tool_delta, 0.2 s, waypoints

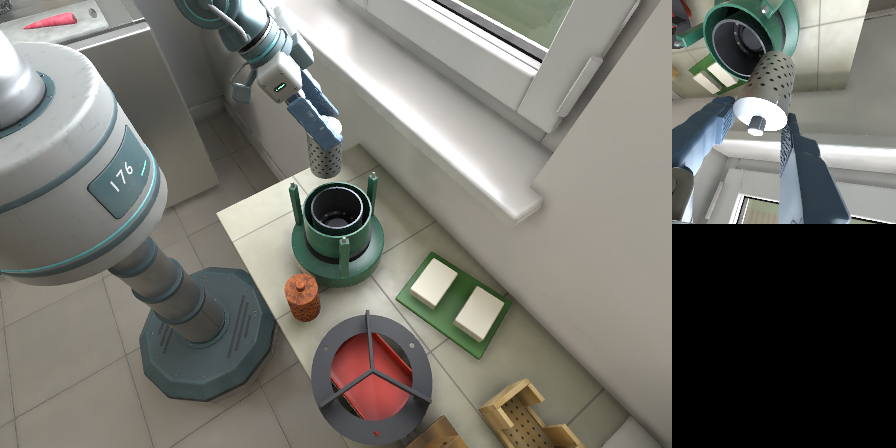R -22 387 476, 53 84 8, -13 -1 99, 58. Camera 1510, -2 83 55, 100 2 0

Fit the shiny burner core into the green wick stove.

R499446517508499510495
